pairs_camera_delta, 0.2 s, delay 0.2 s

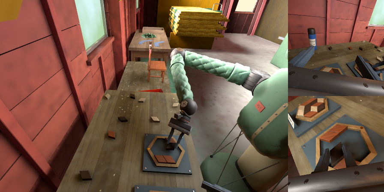R 144 243 702, -44 88 -15, -83 -34 43, 34. L 144 275 339, -87 -22 44, 49 -40 77, 110. Base. Camera 657, 3 -81 -59

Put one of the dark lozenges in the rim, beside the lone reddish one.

R: position x=+1 y=+7 z=+7 grip=-4 | L: position x=+0 y=+0 z=+0 rotation rx=+0.0 ry=+0.0 rz=+0.1 | base forward=+0 left=+0 turn_left=+0.0
